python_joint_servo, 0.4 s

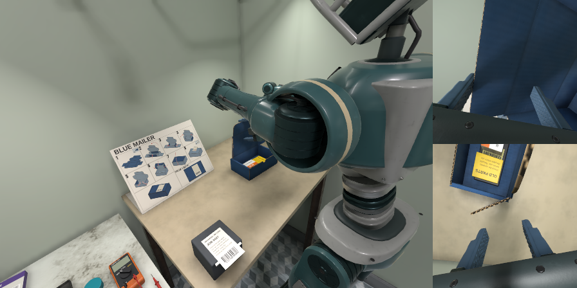R joints 61 17 -40 58 52 -100 -103, 597 -171 173, 0 16 -99, 79 61 10, 54. L joints 95 0 -127 98 25 -90 40, 548 2 218, 93 15 -33, -32 -6 -95, 86. Torso joints 496. Base. Camera -188 521 615, 80 -39 -46, -48 -87 -10
right.servo_j([1.066, 0.291, -0.705, 1.014, 0.916, -1.751, -1.803])
right.gripper.move(0.054)
left.servo_j([1.657, -0.002, -2.208, 1.704, 0.430, -1.573, 0.693])
left.gripper.move(0.086)
torso.move(0.496)
base.move(0.000, 0.000, 0.000)

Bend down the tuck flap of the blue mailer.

right.servo_j([1.072, 0.285, -0.707, 0.996, 0.915, -1.748, -1.810])
left.servo_j([1.587, -0.033, -2.224, 1.731, 0.411, -1.641, 0.739])
left.gripper.move(0.084)
